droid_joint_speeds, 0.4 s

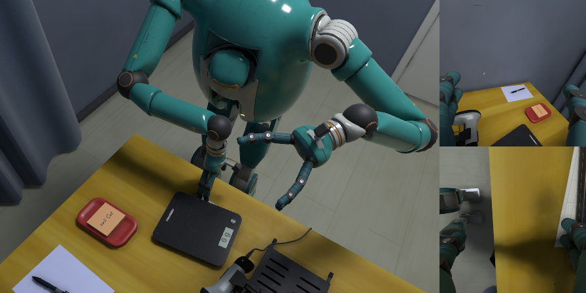R joints 67 13 -74 98 51 -91 90, 324 87 9, 8 5 -100, 100 6 8, 122, tips 0 -70 145, 12 69 146, -12 70 146. L joints 11 65 19 135 -112 42 -66, 471 265 395, 84 -51 -18, -49 -86 17, 126, tips 0 75 145, 12 -74 147, -12 -74 147. Torso joints 471. Camera 875 361 963, -56 -27 -78, -51 85 7

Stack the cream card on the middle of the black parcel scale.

[-0.01, 0.10, 0.00, 0.06, 0.02, 0.04, -0.14, 0.04, 0.000, 0.000, 0.000, 0.000, 0.000, 0.000, 0.000, 0.000, 0.000, 0.00, 0.00, 0.00, 0.00, 0.00, 0.00, 0.00, 0.00, 0.000, 0.000, 0.000, 0.000, 0.000, 0.000, 0.000, 0.000, 0.000, 0.000]
